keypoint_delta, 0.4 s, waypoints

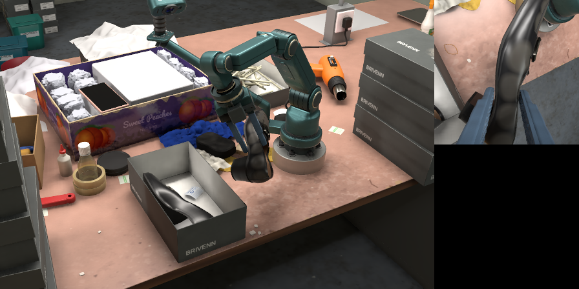R 89 663 1014, 40 91 10, 91 -41 8, 34. Camera 850, 0 55 84, 100 -1 0

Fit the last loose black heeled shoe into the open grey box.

R464483512505495483439528451
